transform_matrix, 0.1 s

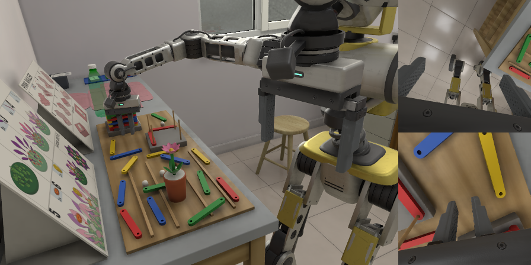R 419 -547 938, 0 0 -100, 83 -55 0, 21. L 447 140 1152, 0 0 -100, 0 -100 0, 110. Base. Camera 770 339 1355, -54 -72 -43, -78 62 -7
right matrix: 0.552 0.834 0.004 0.419 0.834 -0.552 -0.001 -0.547 0.001 0.004 -1.000 0.938; gripper: 0.021
left matrix: 1.000 0.001 0.000 0.447 0.001 -1.000 0.000 0.140 0.000 0.000 -1.000 1.152; gripper: 0.110
base: 0.000 0.000 0.000

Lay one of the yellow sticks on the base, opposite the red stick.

right matrix: 0.522 0.853 0.004 0.435 0.853 -0.522 -0.001 -0.547 0.001 0.004 -1.000 0.937
left matrix: 1.000 0.000 0.000 0.447 0.000 -1.000 0.000 0.140 0.000 0.000 -1.000 1.152
